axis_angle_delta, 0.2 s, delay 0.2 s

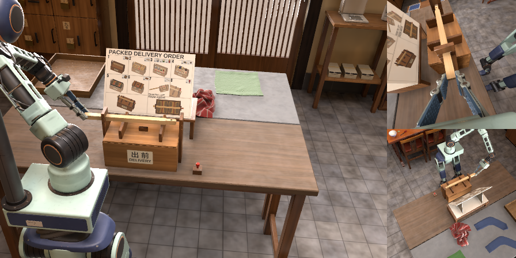R 467 97 1011, 0 -62 -78, -100 0 0, 23. Base. Camera -890 -433 1931, 82 3 -58, 7 -100 5

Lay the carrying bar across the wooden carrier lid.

position: 0.1 -2.9 -0.1; rotation: 0.92 -0.08 -0.38 0.1; gripper: 0.0
base: 0.0 0.0 0.0
